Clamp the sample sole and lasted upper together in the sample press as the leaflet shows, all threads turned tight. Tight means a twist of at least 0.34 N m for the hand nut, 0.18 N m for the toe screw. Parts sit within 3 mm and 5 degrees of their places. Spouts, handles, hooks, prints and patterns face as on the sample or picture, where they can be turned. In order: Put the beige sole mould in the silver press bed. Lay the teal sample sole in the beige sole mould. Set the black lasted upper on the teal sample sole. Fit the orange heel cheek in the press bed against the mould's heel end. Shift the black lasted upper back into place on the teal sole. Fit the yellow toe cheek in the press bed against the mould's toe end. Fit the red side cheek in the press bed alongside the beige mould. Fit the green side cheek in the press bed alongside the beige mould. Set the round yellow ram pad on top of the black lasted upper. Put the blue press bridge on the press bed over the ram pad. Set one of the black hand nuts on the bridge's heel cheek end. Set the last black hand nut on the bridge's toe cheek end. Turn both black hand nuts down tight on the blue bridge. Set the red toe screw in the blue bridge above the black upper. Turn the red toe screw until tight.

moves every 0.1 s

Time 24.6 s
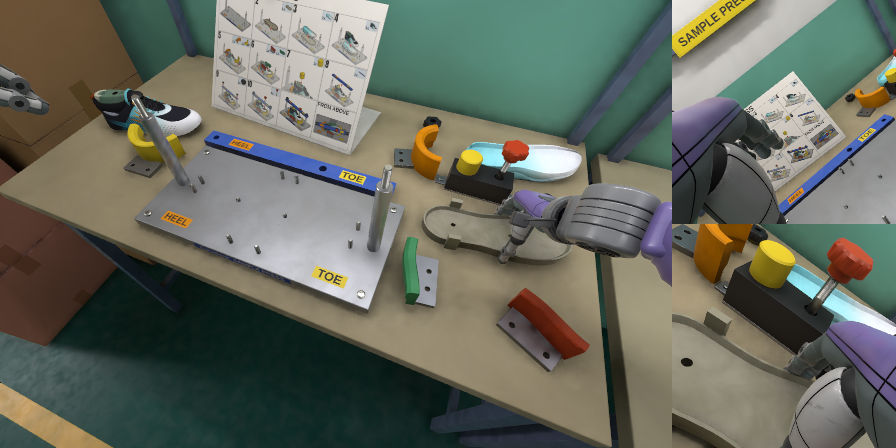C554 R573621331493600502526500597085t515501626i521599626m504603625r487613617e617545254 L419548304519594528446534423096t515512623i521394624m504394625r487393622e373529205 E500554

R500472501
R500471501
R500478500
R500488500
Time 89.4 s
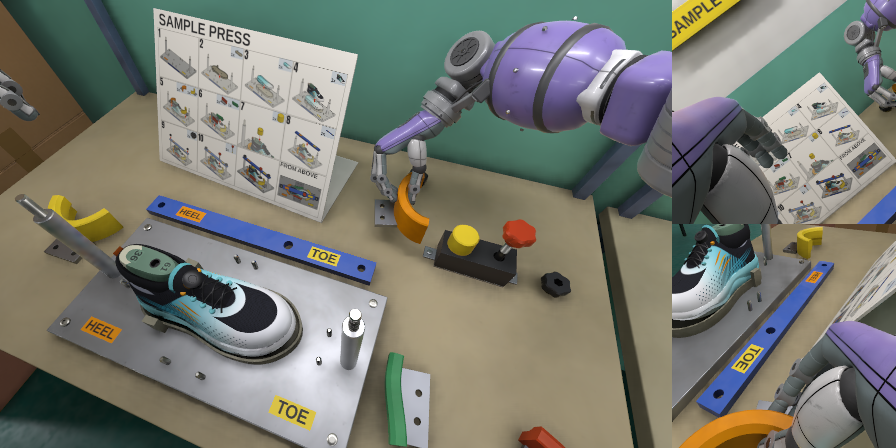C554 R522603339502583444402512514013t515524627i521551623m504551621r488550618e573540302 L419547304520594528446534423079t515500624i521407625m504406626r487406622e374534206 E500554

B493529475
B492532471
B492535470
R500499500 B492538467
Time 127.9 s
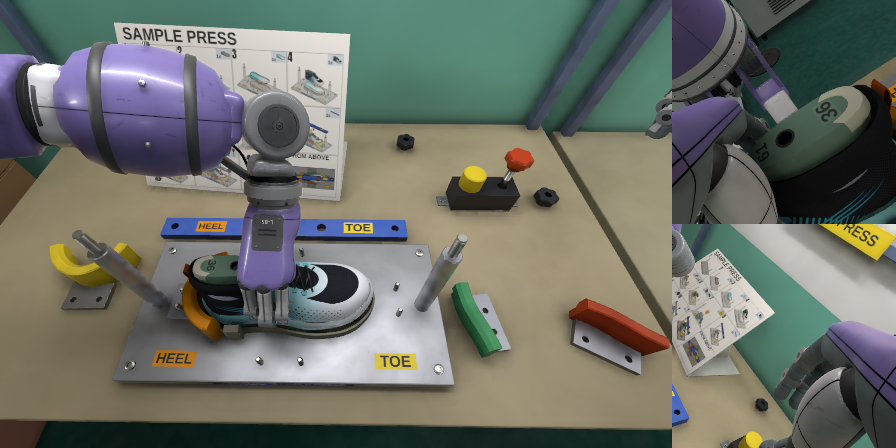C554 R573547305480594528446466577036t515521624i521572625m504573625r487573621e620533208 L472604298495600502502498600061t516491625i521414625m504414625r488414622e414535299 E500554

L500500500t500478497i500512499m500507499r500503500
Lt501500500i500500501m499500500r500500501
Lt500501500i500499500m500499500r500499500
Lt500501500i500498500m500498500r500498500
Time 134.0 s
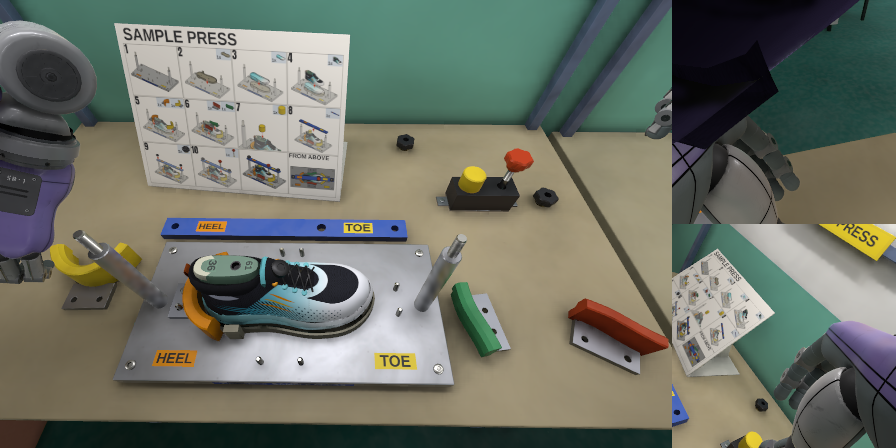C554 R573548305480594528446466577036t515521624i521572625m504573625r487573621e620533208 L401584300448585507495490599034t516492625i521443625m504443625r487440622e383520271 E500554

L478550517501500504500
L485551511501501503500
L493541506501501502500
L498528502
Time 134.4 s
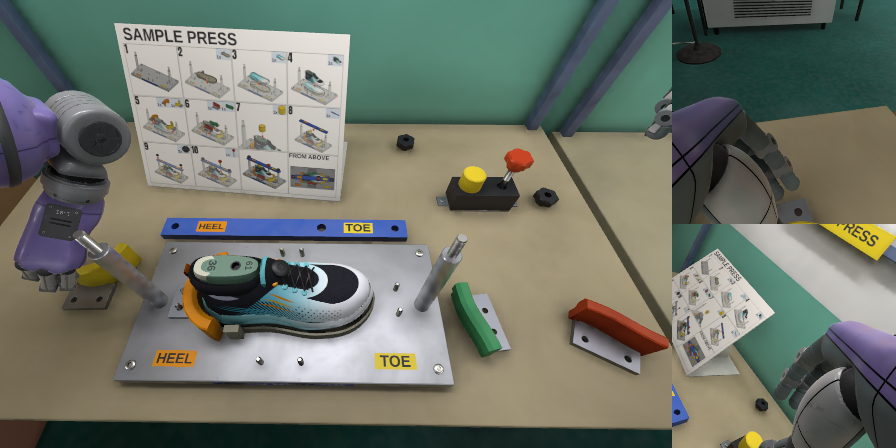C554 R573548305480594528446466577036t515521624i521572625m504573625r487573621e620533208 L394603305445583507496489599034t516492625i521443625m504443625r487440622e386528276 E500554

L500513501
hold
L500500500
hold
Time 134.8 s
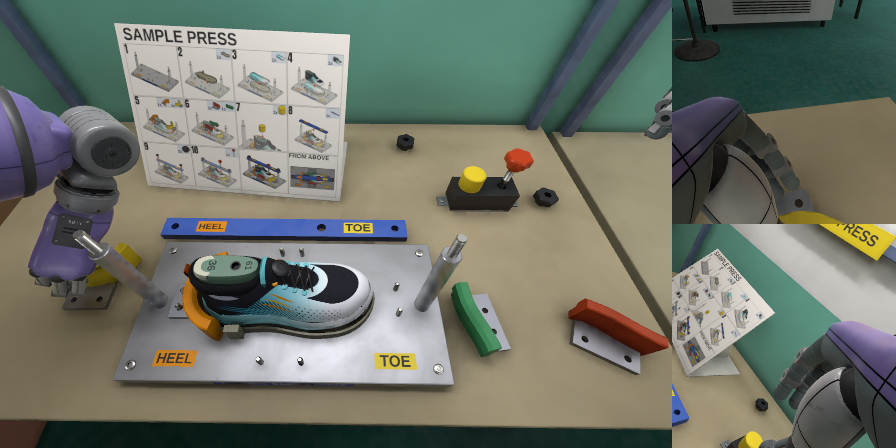C554 R573548305480594528446466577036t515521624i521572625m504573625r487573621e620533208 L394606305444583507496489599034t516492625i521443625m504443625r487440622e387529277 E500554

L500501500
L501506500
L501512499
L501517500
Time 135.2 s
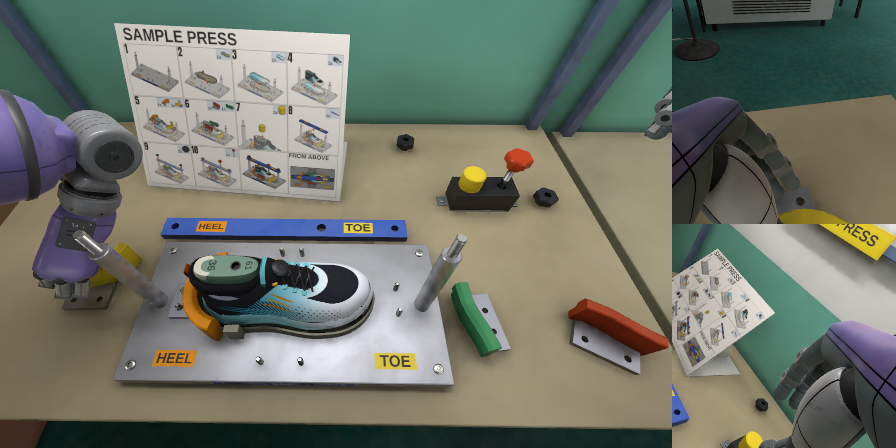C554 R573548305480594528446466577036t515521624i521572625m504573625r487573621e620533208 L395609305445583508496488599034t516492625i521443625m504443625r487440622e387530277 E500554

L500520500
L500518500
L500514499
L501507500
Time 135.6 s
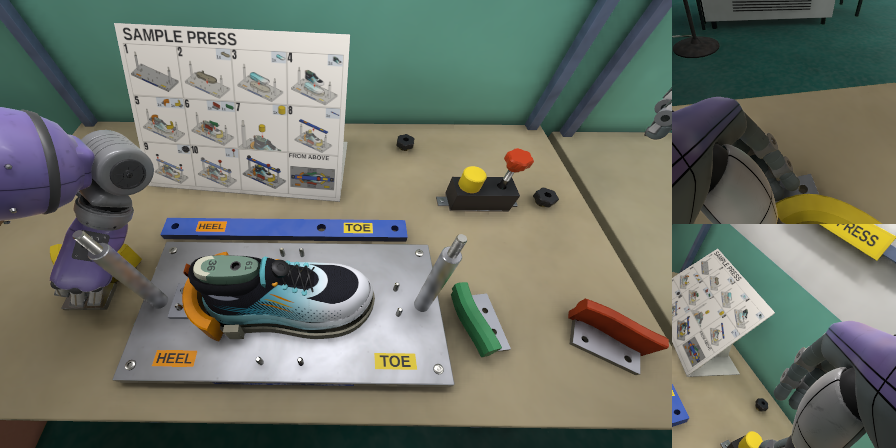C554 R573548305480594528446466577036t515521624i521572625m504573625r487573621e620533208 L395616305444583507496489599034t516492625i521443625m504443625r487440622e389534279 E500554

L501503500
hold
hold
Lt501486500i500508497m500508496r500507498
Lt500489501
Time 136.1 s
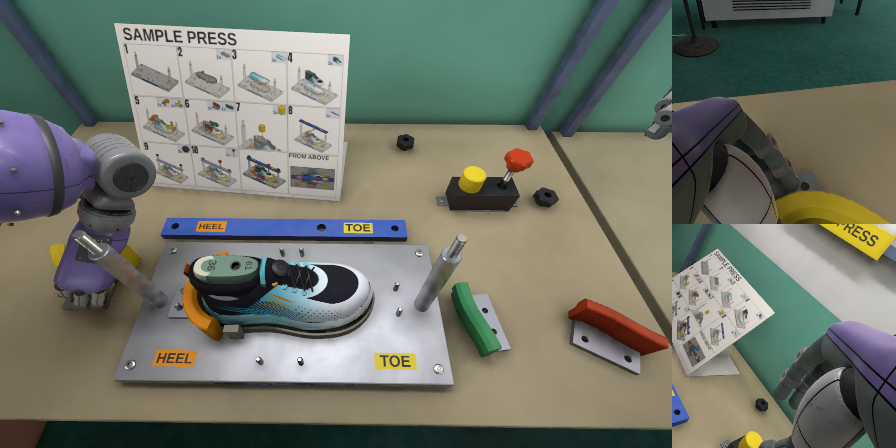C554 R573548305480594528446466577036t515521624i521572625m504573625r487573621e620533208 L395616305445583508496488599030t516489625i521445625m504445624r487442621e389534279 E500554

Lt500490501i499508497m500507496r501507498
Lt500491501i499505498m500503498r501505498
Lt499489500i499504498
Lt498486499
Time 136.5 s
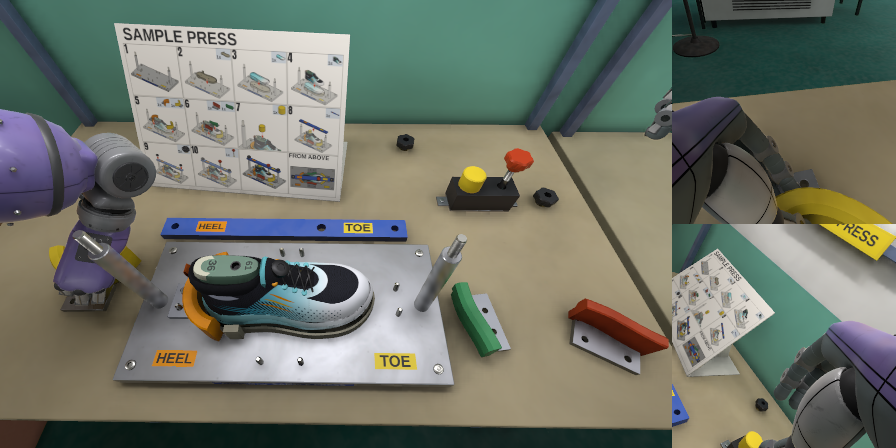C554 R573548305480594528446466577036t515521624i521572625m504573625r487573621e620533208 L395616305444583508496488599015t516480626i520450623m504451621r488450618e389534279 E500554

Lt497483497i500505497m501501498
Lt498483497i500507496m501502497
Lt498483497i500508496m501504497
Lt499483496m500507496
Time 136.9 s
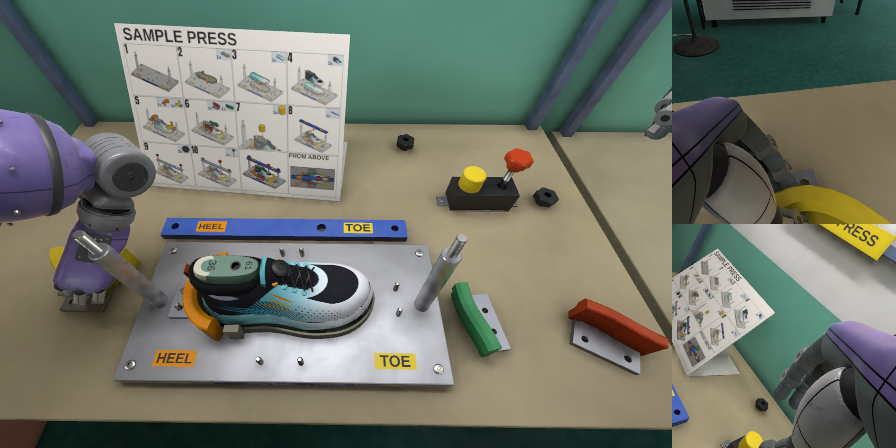C554 R573548305480594528446466577036t515521624i521572625m504573625r487573621e620533208 L395616305445583508496488599013t515477626i521449623m505450620r488450618e389534279 E500554

hold
hold
L499496500t499493499i500504498m500502499
L499490500m500502500
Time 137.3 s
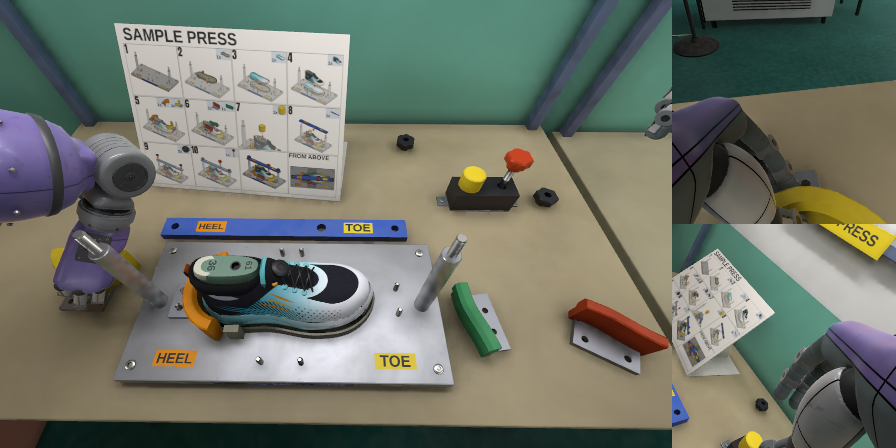C554 R573548305480594528446466577036t515521624i521572625m504573625r487573621e620533208 L395616305445583508496489599012t514476626i521449623m505450620r488450618e389534279 E500554

L500480501
L501473500e496486496
L501473500
L500479500
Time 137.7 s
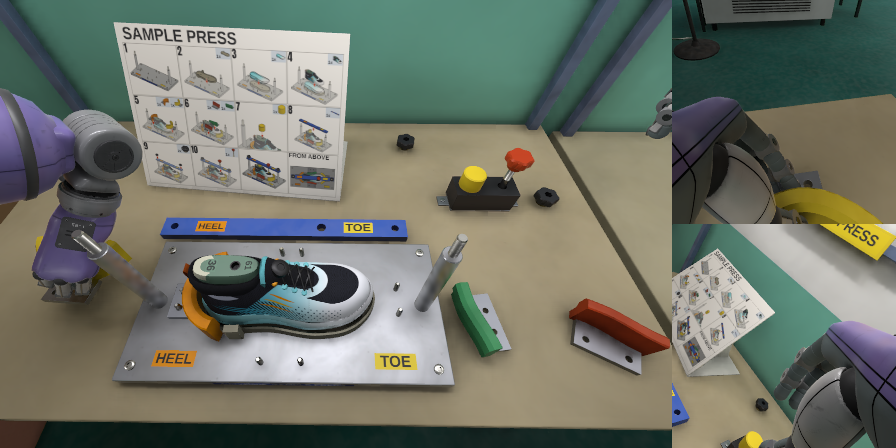C554 R573547305480594528446466577036t515521624i521572625m504573625r487573621e620533208 L395606305445583508496488599013t514477626i521449622m505449621r488450618e387529277 E500554

L500489500
hold
L500499500
hold
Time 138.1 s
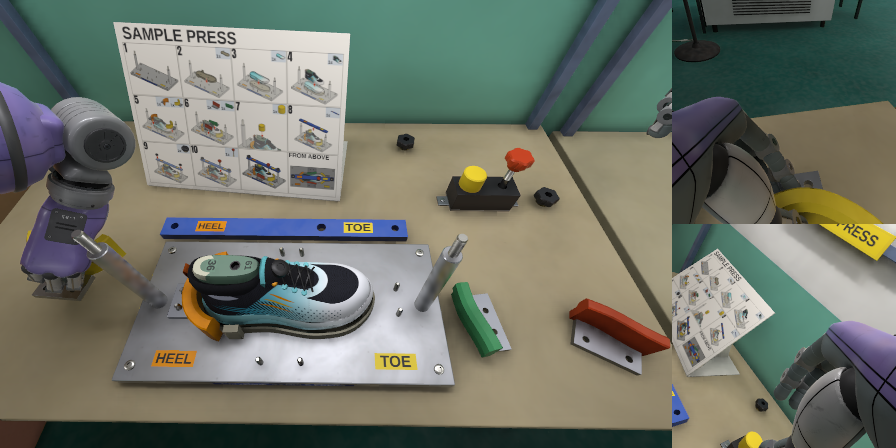C554 R573547305480594528446466577036t515521624i521572625m504573625r487573621e620533208 L395603305445583508496488599013t514477626i521449622m505449621r488450618e386528276 E500554

L500499500
L500494500
L500485500
L500471500
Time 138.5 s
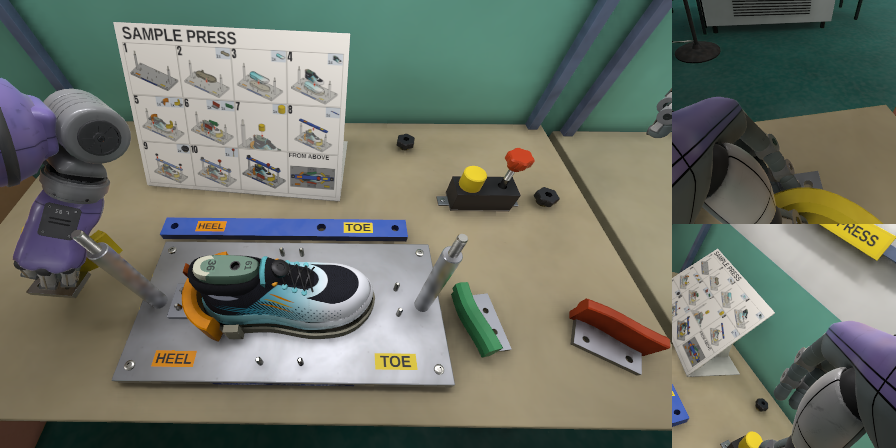C554 R573547305480594528446466577036t515521624i521572625m504573625r487573621e620533208 L395600305445583508496489599013t514477626i521449622m505449621r488450618e386527275 E500554

L500459500
L500450500e494481489
Re499498499 L500447500e498472491
L500445500e503461493
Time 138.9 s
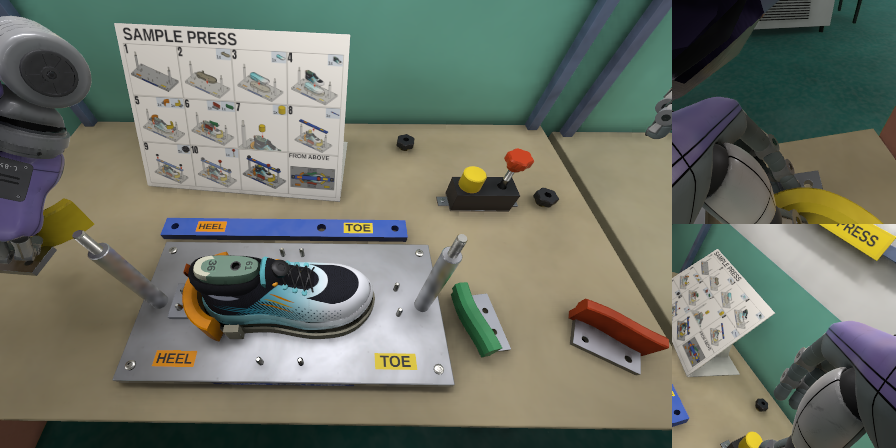C554 R573547305480594528446466577036t515521624i521572625m504573625r487573621e620533207 L395580305445583508496488599013t514477626i521449622m505449621r488450618e384519271 E500554

L500446500e508454494
L500448500e511452493
L500453500e513456492
L500465500e511467493
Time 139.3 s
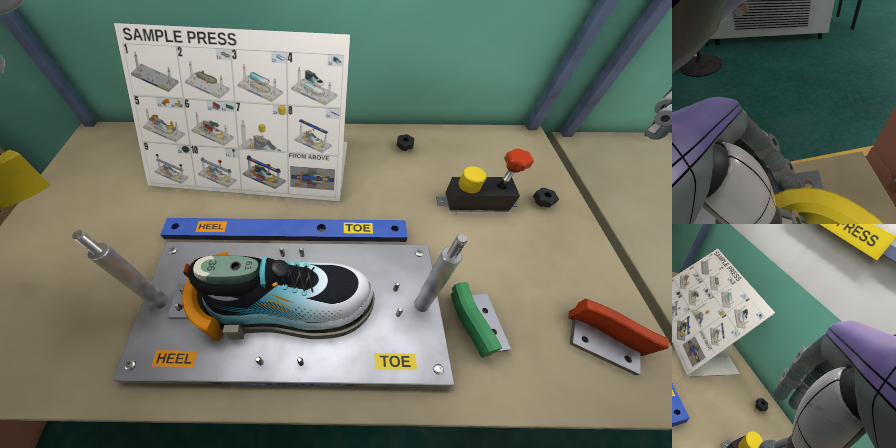C554 R573548305480594528446466577036t515521624i521572625m504573625r487573621e620532207 L395560305445583508496488599013t514477626i521449622m505449622r488450618e387501268 E500554

L500478500e508480496
L500488501e504490498
Le502497500
hold
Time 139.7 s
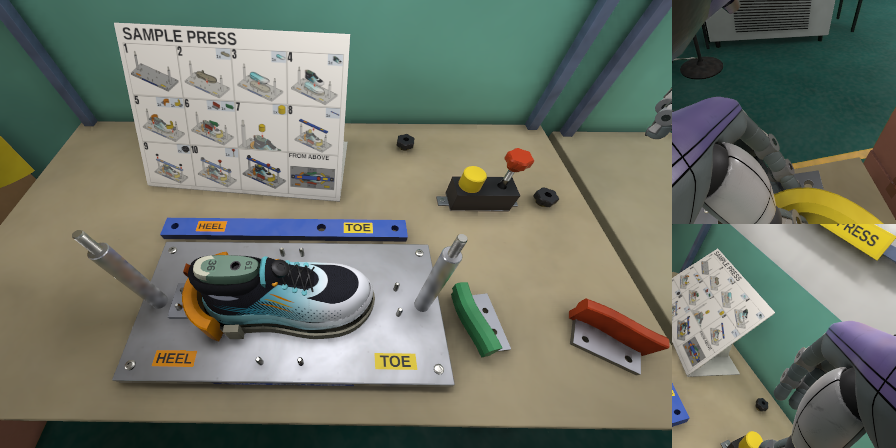C554 R573547305480594528446466577036t515521624i521572625m504573625r487573621e620532207 L395556305445583508496489599013t514477626i521449622m505449622r488450618e389496267 E500554

hold
B500499500
B500495499
B501488499
B501479498
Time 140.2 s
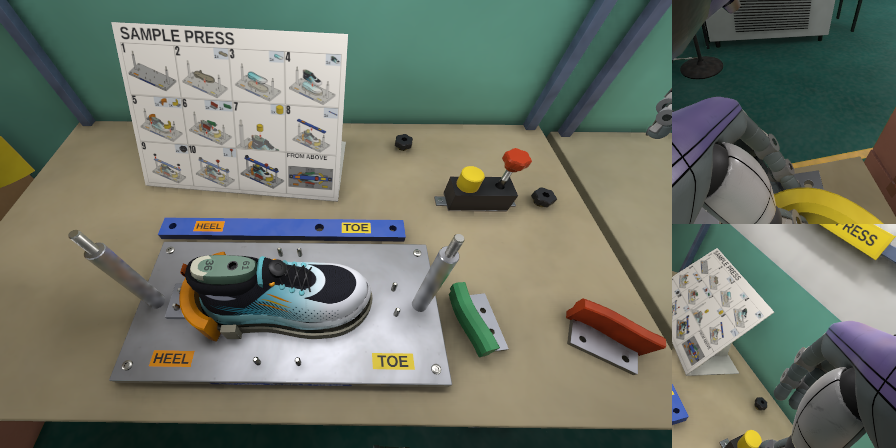C554 R573547305480594528446466577036t515521624i521572625m504573625r487573621e621532207 L395556305445583508496488599013t514477626i521449622m505449622r488450618e390496267 E500554

L503499500 B501473497
B501469496
B502468496
B502470496
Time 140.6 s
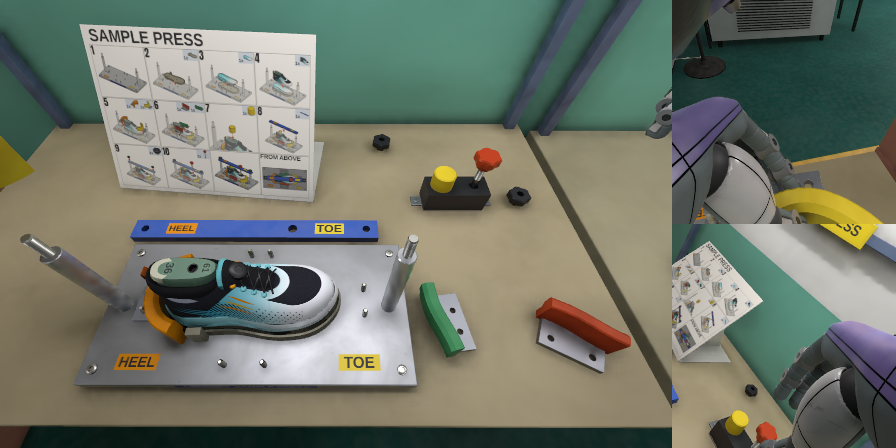C554 R573547305480594528446466577036t515521624i521572625m504573625r487573621e620532208 L395556305445583508496488599013t514477626i521449622m505449622r488450618e389496267 E500554

B501475497
B501483498
B500492499
hold
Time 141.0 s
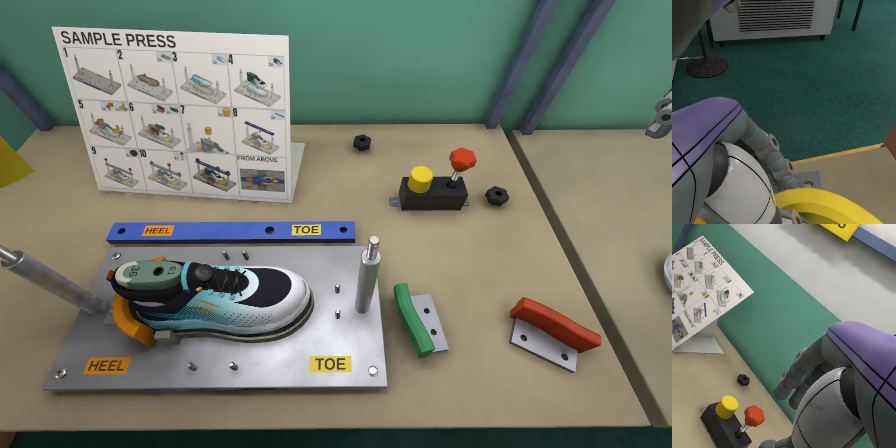C554 R573548305480594528446465577036t515521624i521572625m504573625r487573621e619532208 L394556305444583508496488599013t514477626i521449622m505449622r488450618e389496267 E500554

hold
hold
hold
hold
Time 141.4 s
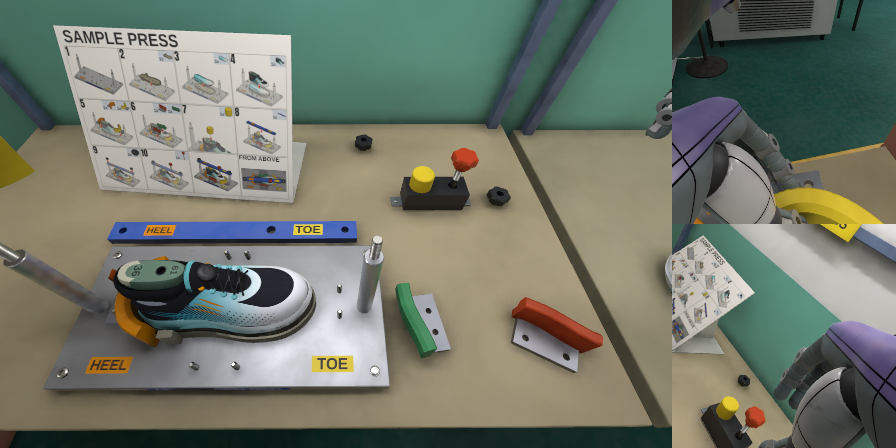C554 R573547305480594528446466577036t515521624i521572625m504573625r487573621e620532207 L395556305445583508496488599013t514477626i521449622m505449622r488450618e389496267 E500554

hold
hold
L505501495500498500500
L512503488501494500500
L523507477501489500500e493509497
